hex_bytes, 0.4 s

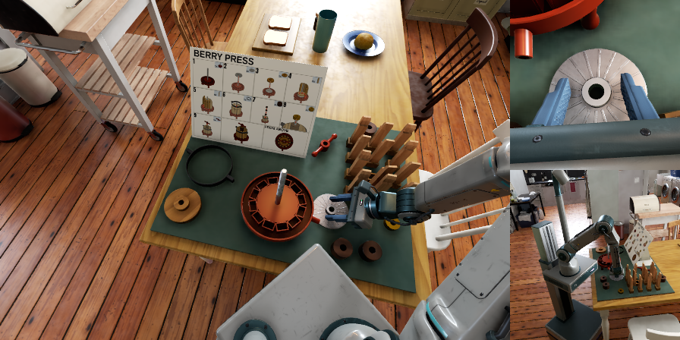R 238 724 268, -63 74 24, 35 0 94, 54. Base. Head 52 61. Camera 763, 0 87 49, 100 0 0

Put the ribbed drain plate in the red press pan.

7C87FE834800800800820800800800800800
